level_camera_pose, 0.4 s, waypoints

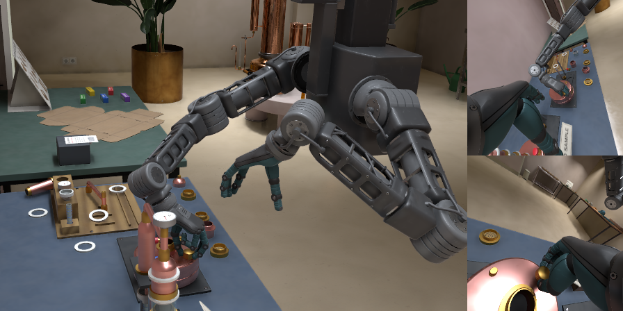R -78 763 1332, 0 100 0, 99 0 -13, 22, tips 14 29 124, 23 66 125, 7 65 125, -10 41 58. L 71 518 1149, 0 100 1, 82 1 -58, 96, tips 15 12 123, 21 -106 124, 4 -106 125, -13 -107 122. Base. Camera 851, 2 35 94, 100 -5 0
R480691583500600500599500487022t500500500i500500500m500500500r500500500 L518630537500600501582501442096t500500500i500500500m500500500r500500500 B500500500

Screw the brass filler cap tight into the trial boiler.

R480691583500600500555500416007t502513497i499493498m500495498r500501499
